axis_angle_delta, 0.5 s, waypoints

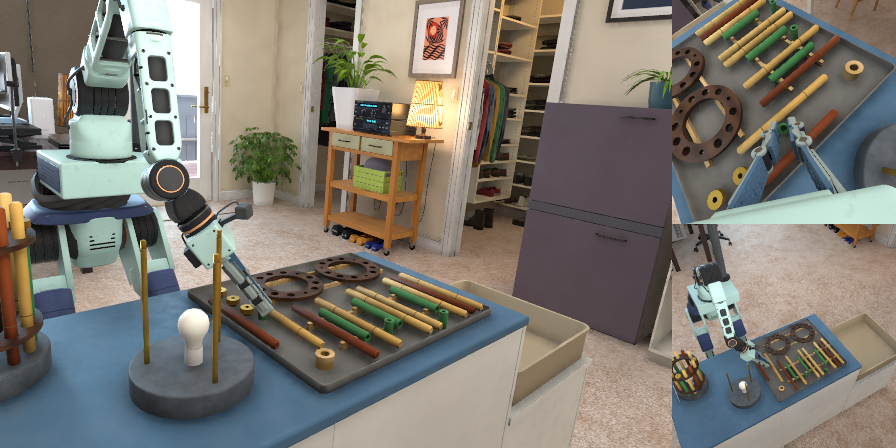R 533 116 752, 29 52 -80, 88 -48 0, 16. Base. Camera 1232 -363 1131, -71 66 -25, 67 74 7

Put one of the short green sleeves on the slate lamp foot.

position: 1.5 -1.6 11.6; rotation: 0.13 0.14 0.98 1.4; gripper: 0.0
base: 0.0 0.0 0.0
